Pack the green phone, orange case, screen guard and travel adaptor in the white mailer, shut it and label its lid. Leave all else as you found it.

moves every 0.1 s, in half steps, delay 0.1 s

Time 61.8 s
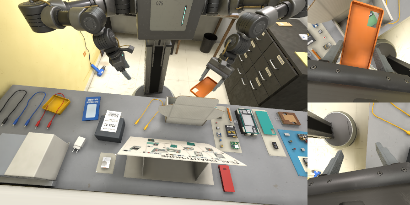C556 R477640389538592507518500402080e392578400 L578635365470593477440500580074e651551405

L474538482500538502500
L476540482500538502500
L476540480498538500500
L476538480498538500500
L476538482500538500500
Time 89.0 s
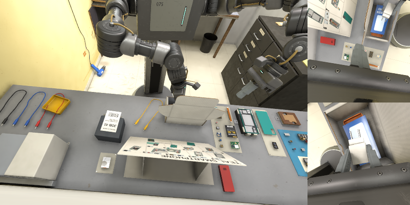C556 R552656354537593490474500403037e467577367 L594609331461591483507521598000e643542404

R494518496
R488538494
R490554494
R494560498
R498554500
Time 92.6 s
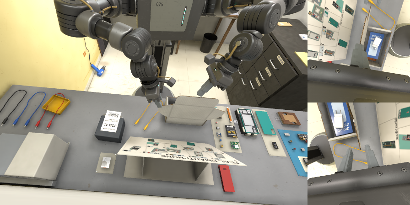C556 R517635338535593494493497400030e440562372 L555611334461591483507521598000e623543393

L498522504
L500522506
L500512510
L500506516
L502508524
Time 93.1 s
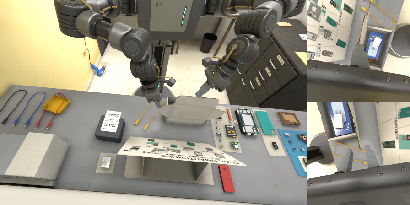C556 R517635337535593494493497400030e440562372 L555615335461591483507521598000e625545393

L502510530
L502514536
L502520540
L502528542
L502538542
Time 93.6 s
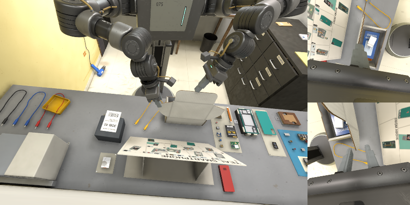C556 R517635338535593494493497400030e440562372 L555616345461590482507522597000e632546396

L502550538e522518496
L502562528e516524492
L500564520
L500562514
L500554506
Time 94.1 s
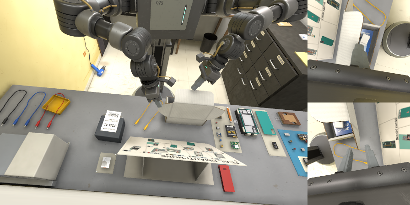C556 R517635337535593494493497400030e440562372 L556628353461591483507521598000e635551394

L500552498
L500546492
L500530490
L500510494
L500480500
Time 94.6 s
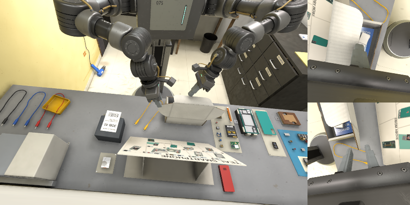C556 R517635337535593494493497400030e440562372 L556638352461591484507521598000e635557392

L500452506
L500440502
L502438492
L508440480
L520442472502500500530
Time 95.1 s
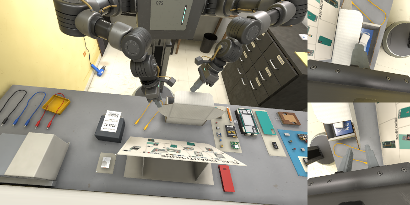C556 R517635338535593494493497400030e440562372 L556625351461591483507521598000e635549395

L552454473506500498500
L584470473510500498500e528480524
L600492469510500498500e530492520
L600510461510500498500e520504510
L590532457510500498500e506516496
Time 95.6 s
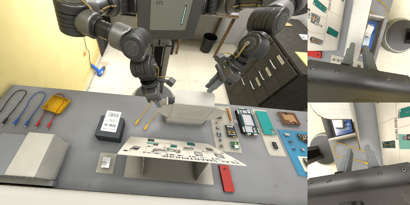C556 R517635338535593494493497400030e440562372 L574617344462592489507514599030e640546400

L580550455510500498500
L570562461510500498500
L562566467510500496500
L546556476508500498500
L530540484504500498500
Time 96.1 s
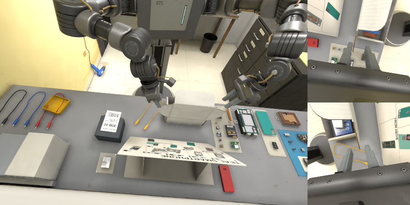C556 R517635337535593494493497400030e440562372 L594631333464593499508504600030e638554395

L514520494
hold
hold
L500500500
R502504500500500500490 L500504498500500500490
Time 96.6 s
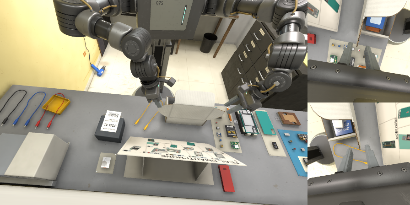C556 R517635338535593494493497400030e440562372 L596635332464593499508504600030e637555394

R506518498 L494518498502500500500
R512534496502498500500 L486532498502502500500
R514540496 L484540498502502500500
R512536496502500500486 L486536496502500500487
R508520500500508498500 L492522502502494500500
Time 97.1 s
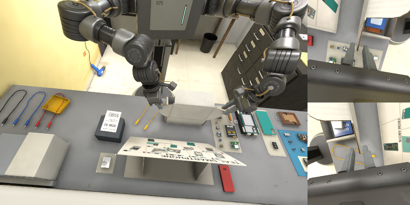C556 R520642337535593496494498400013e443566370 L594642331464593501509502600013e635560391

R504506506500516498500 L496506508500486500500
R502500514500524500500 L500500514500476500500
R502500514500530500500 L500498514500468500500
R504500514500534500500 L500498514500464502500
R504500514500536498500 L498498516498464502500
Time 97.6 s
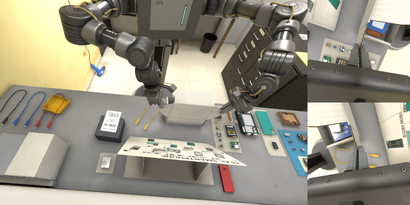C556 R521643339535593489474498403003e441568370 L593644334465593495489501599004e642562395

R506500514500536498500 L496498516500466500497
R506500514500536500500 L494498516500464500500
R508500514500536500500 L492498514500464502500
R510500514500536498500 L492500514500464502509
R512500514500536498500 L494500514500464502500
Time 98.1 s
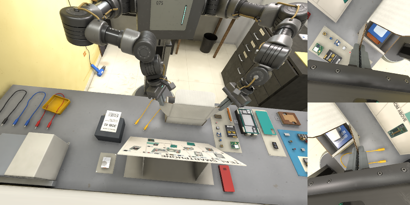C556 R522643342530593478445498417004e443569370 L592644337468593483457502590002e649564399

R510500512500536500500 L492498514500464502500
R512500510500536500500 L490500514500464502500
R512500510500536500500e536484496 L488500514500464502500
R512500510500534500500e540474498 L488500512502466502500
R512500508500532500500e540468500 L490500510502468502500
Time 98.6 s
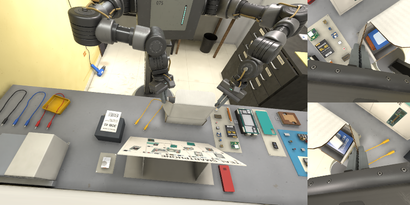C556 R525643346522593470421499439003e452565369 L590644341474593473430502571003e651565400

R510500506500526498500e532478500 L490500508500476500500
R506500504500516500540 L494500506500486500540
R498498500500500500540 L498498500500500500540
R494498496500486500540 L504498496500514500540
R490498494500474500531 L508498492500526500534
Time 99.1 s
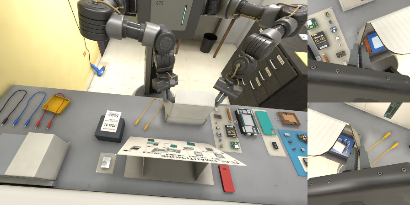C556 R526643346518593467414499450022e455563369 L589643342478593470422501562019e651565400

R486496494500468500500 L510496492500532500500
R484484498500468500500 L514484496500532500500
R482472500500474500500 L518470496500526500500
R474466494500482500500 L524466488500518500500
R466470482498492498500 L532472476498508502500
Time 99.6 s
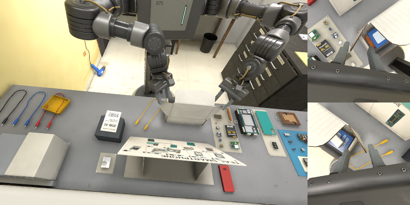C556 R523639345526593473429499430046e445561371 L592639340471593477440501580045e652562402

R456482462498504496500 L536482456498496504500e500492502
R453494450498512494500 L539492442498488506500e496496498
R456500452496512494500 L533498446498488506500e494504494
R466500462496510496500 L526500458498490504500
R482498480498506498500 L516500478498494502500
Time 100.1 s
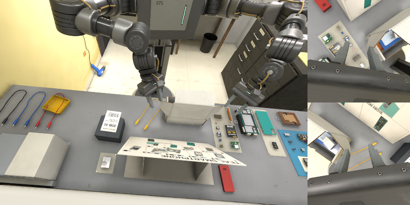C556 R512636335528591469426500433046e434562373 L601636328468591474436500577045e652562401

hold
R500498502 L502498500
hold
R500502500 L498502500
R502518504 L500518504
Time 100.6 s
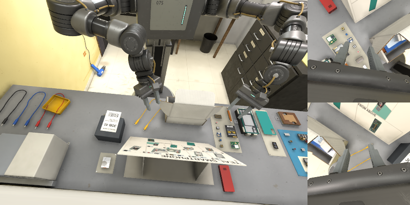C556 R510636333528591468424500435046e434562373 L603636327468591473435500576045e652563401

R504532510 L500532510
R508532516 L500532518
R512522522 L496522524
R514510524498496500500 L492510528496502500500
R518504526494492500500 L486504528494508500500
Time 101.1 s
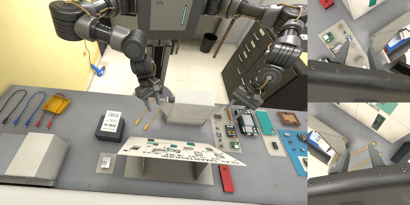C556 R512642337528591468425500434046e435566372 L602642330468591472435500576045e655566403

R522500522492488500500 L482500526494512502500
R524500520492486502500 L478500522494514502500
R522500512492482502500 L480500514492518500500
R520500504492476502500 L480500508492524498500
R522498502492470504500e502496500 L478498506490530498500
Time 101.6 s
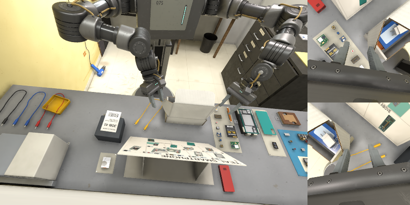C556 R517642342531589466434494425045e437567372 L598642336464589471445506584045e658567405

R522498502490466504500 L476498506490534498500
R524498502490464504500 L476498506490536498500
R526498500490464506500 L474496504488536496500
R526496498490464506500 L474496502488536496500
R524498498490466506500 L474498504490534496500
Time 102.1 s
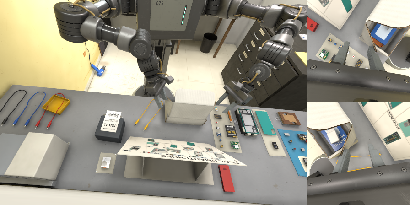C556 R524642342537587469461484409045e439566371 L592642337459587474474516595045e656567404

R524498498490466506500 L476498502490534494500
R526498498490466508500 L476498502488534494500e484484490
R526498498490466510500 L476498502488534494500
R524498498490468510500 L474498502488534492500
R524496500488470510500 L476496504488530492500
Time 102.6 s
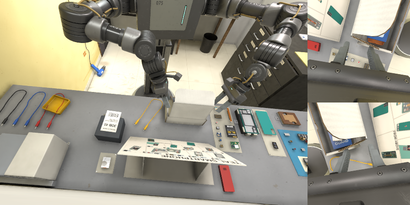C556 R530641342540588473493474404046e444565370 L585641338456587479507526596045e651563401

R522496502486474508500 L478496506486524494500
R518502514490484504500 L486504516490516496500
R512510526496492502500 L494512526494508498500
R510518532 L500518532
R508524532 L502522532
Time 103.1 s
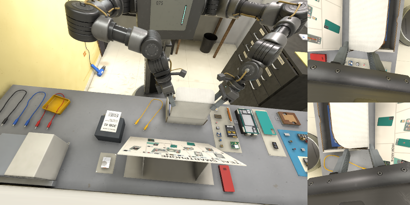C556 R534642345540588473511466406046e448565369 L581642341457588479524534591045e652563401

R504530532500500500500 L500526530
R502534528e506516496 L502532528
R502538526e506518496 L502536524
R502538522504500500500 L502536520504500500500
R500534518508500498500 L502534516508500500500
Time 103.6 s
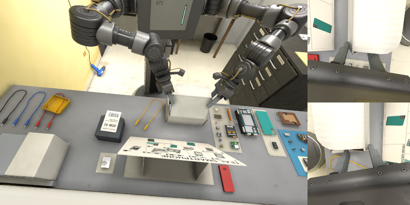C556 R535650352540588473511466407046e449569368 L582650349457588478523534591046e655568403

R498530514510500498500 L502528512510500500500
R498520508508502500500 L502518506
hold
R502502502502500500500 L502504502502500500500
hold
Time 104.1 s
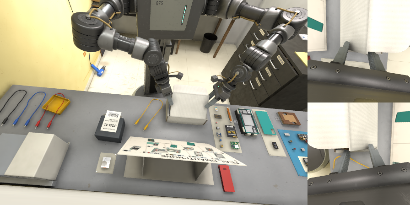C556 R535655354540589477510471405046e449572368 L582654351457588483524530593046e655570402

L500502500
hold
L500502500
R498500498500492500500 L508500500
R498500498500484500500 L516498498
R496500498500478500500 L524490498
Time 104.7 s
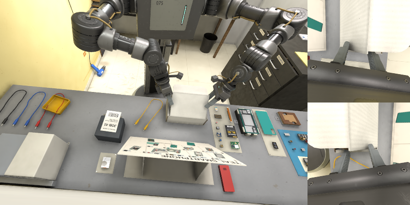C556 R534655354541589479514471405046e448573368 L583654351457589483524529593046e656570403

R496500500500476500500 L526480500500500500506
R496500500500478500500 L522458512502496498500
R496502500500482500500 L512442526502494498500
L492432538504492498500
L472432542506490496500e496448510
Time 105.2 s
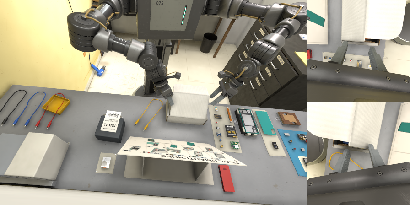C556 R534655354544589487531471410046e445573369 L588645354458589483521528594052e660563409

L448444535506488496500e474448492
L428462527506488496500
L418488517506488496500
L416504507504488498500
L432514507504490498500
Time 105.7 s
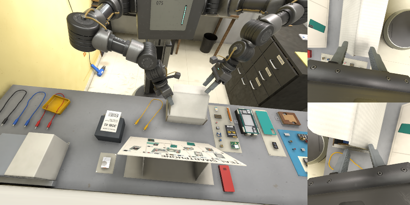C556 R534655354544589487531471410046e445573369 L572635362463591483511523597052e648555401

L452514510504494498500
L476510508502496500500
hold
hold
hold
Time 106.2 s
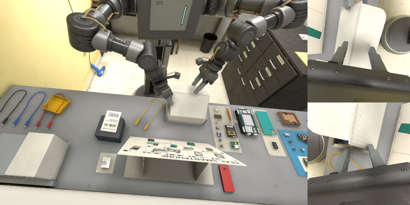C556 R534655354544589487531471410046e445573369 L563637363464592483507521598052e643555397

L500512500500502500500
L502526498
L502530498
R498498498 L502526498
R492490482502500500500 L500522498
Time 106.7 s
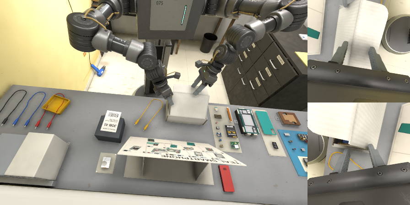C556 R534655354544589487531471410046e445573369 L563642362464592484508521598052e643559396

R488482462504502500484 L500520498
R493480440512510500500
R505482424520518500500 L500506500
R529498418524524500500
R551514423526526500500
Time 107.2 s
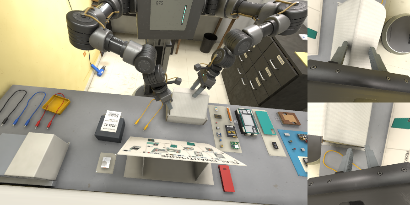C556 R533651340543590492523481405030e450572368 L564645362464592484508521598052e643561395

R567532435526526500500
R573544449526526500500
R576554463526526500500
R574556475524524500500
R564552495520520500500
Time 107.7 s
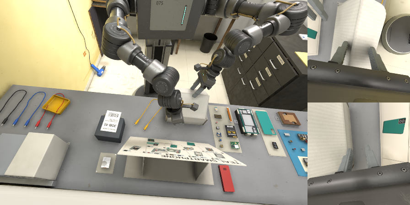C556 R551661326543590505500506400030e483583368 L564645362464592484508520598052e643561395

R544546510512514500500 L500502498
R522536516506508500500 L498508492
R508524516 L496516484
R502512510 L496520476
L496520474
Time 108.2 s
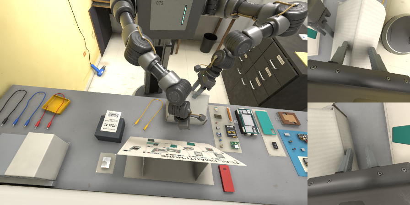C556 R559670328543590509491514401029e491589370 L563647360464592484508521598052e642563394

L498522480
L498524490
L500526498
L500528504e496512496
L500530506
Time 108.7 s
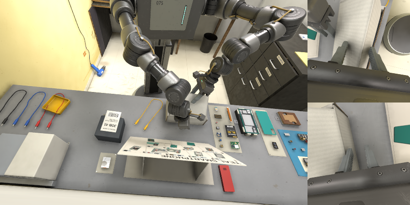C556 R559670328543590509491514401029e491590370 L563653357464592484508520598053e640566393

L500534506
L502534506
L502530504
L502522500
L500512498502500498515
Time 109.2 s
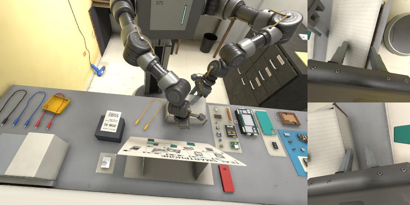C556 R559670328543590509491514401029e491590370 L563659359464592483508521597052e641570392

L502508500506500498500
L502508506512500498500
L500504508516500498500
L500502510520500498500
L500504510526500498500
